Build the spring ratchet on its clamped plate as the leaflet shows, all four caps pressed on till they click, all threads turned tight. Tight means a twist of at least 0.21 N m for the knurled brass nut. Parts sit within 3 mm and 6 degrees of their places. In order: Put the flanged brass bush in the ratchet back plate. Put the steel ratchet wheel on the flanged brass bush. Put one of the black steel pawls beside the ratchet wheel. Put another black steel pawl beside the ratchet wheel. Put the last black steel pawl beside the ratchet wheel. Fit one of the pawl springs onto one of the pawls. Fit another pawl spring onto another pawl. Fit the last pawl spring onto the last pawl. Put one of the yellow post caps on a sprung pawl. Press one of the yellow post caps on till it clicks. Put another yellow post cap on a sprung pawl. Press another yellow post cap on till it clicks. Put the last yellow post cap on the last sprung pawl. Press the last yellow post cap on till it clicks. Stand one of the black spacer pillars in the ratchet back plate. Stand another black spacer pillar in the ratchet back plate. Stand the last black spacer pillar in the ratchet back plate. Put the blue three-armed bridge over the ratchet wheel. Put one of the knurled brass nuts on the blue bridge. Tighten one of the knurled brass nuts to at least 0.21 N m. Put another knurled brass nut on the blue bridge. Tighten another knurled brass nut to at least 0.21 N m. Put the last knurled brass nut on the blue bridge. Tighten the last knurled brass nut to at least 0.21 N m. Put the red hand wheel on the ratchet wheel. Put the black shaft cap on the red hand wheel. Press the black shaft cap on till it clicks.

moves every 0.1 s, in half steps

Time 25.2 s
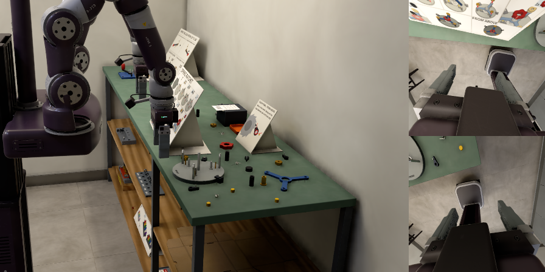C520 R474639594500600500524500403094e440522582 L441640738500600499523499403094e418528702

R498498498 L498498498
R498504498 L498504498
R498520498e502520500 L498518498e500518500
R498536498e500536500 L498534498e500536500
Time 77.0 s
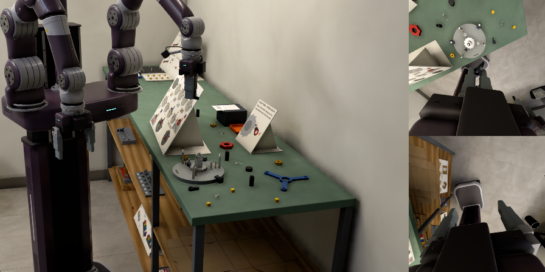C520 R408650610500600500426500433094e381533633 L493619664500600500465500406016e446525702

B494500546
B492500559
B491499567
B490499571
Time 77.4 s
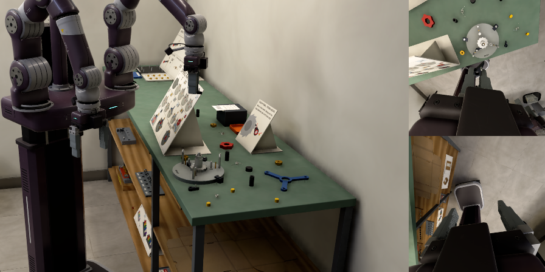C520 R419650617500600500437500422094e389533636 L494619684500600500480500402016e442525713

B490500570
B492500564
B493499554
B495500540
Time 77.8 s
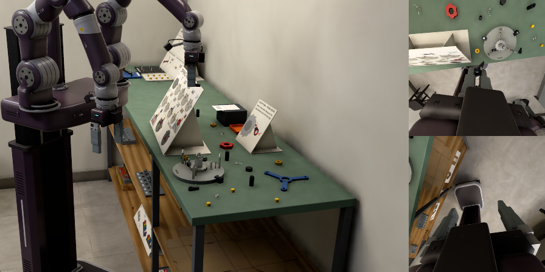C520 R430650627500600500453500412094e397533640 L492619707500600500499500400016e435525726

B497500524
hold
hold
hold
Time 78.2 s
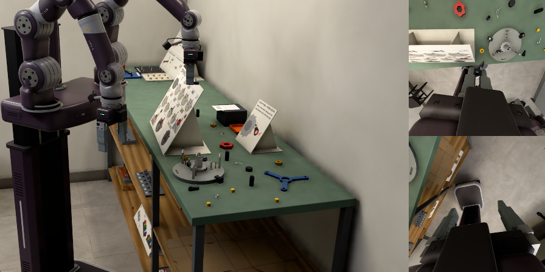C520 R432650629500600500456500410094e399533641 L490619712500600500503500400016e433525729

hold
hold
hold
L504510491500524500500
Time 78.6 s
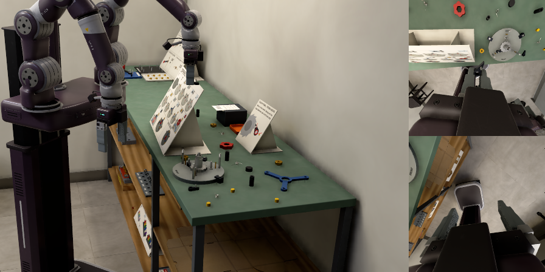C520 R432650629500600500456500410094e399533641 L490619712500600500503500400016e433525729

L510524481500550500500
L517536473500572500500
L523540467499584498500
L524542465501590497500
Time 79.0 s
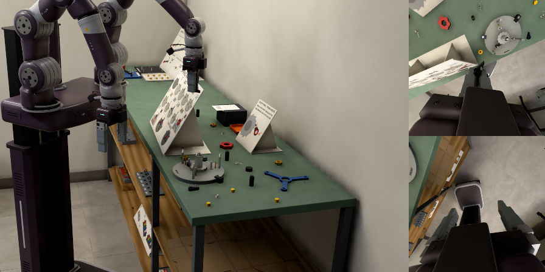C520 R432650629500600500456500410094e399533641 L493624707500600500465500406016e440528725

L522544464501592497500
L520544465500592500500
L523544466500592500500
L524544465499592498500
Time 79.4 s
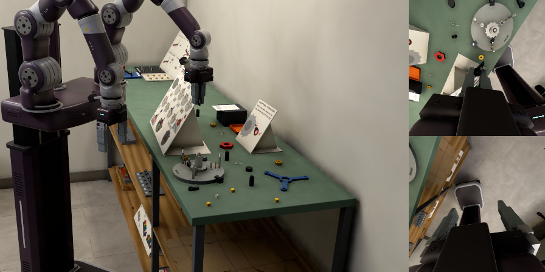C520 R432650629500600500456500410094e399533641 L499635699499600500411500455016e449533720

L522544464499594498500
L522542464499594498500
L523544466499592498500
L523544466499592498500
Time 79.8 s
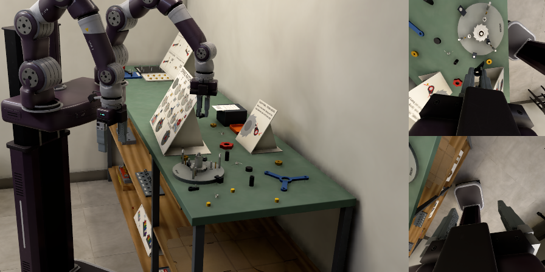C520 R432650629500600500456500410094e399533641 L504645692499600500402499520016e457540714

L523544466501594497500
L522544464501594497500
L522544464499592498500
L523544466499592498500
